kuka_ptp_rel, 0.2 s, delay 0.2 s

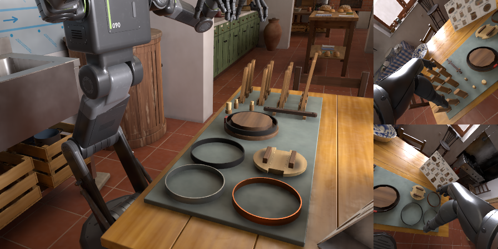R joints 108 19 -81 105 -107 97 -96, 436 6 1235, 0 0 -100, 100 0 0, 96, tips 15 -12 123, 21 106 124, 4 106 125, -13 107 122, -28 104 102. L joints 8 67 34 121 74 -103 18, 341 445 1187, 0 0 -100, -100 0 0, 96, tips 15 12 123, 24 -105 124, 6 -106 125, -10 -39 69, -21 -39 62. Torso joints 394. Base. Camera 928 -798 1315, -54 73 -41, 81 59 -2

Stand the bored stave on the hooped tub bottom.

L: PTP_REL {A1 -4.26, A2 2.01, A3 -1.77, A4 -1.00, A5 -3.67, A6 4.14, A7 0.04}
L: GRIP(77.4)
L: SET_thumb({thumb_x 0.1, thumb_y -6.8, thumb_z 0.1})
L: SET_index({index_x -0.1, index_y 7.8, index_z 0.3})
L: SET_middle({middle_x 0.0, middle_y 7.8, middle_z 0.0})
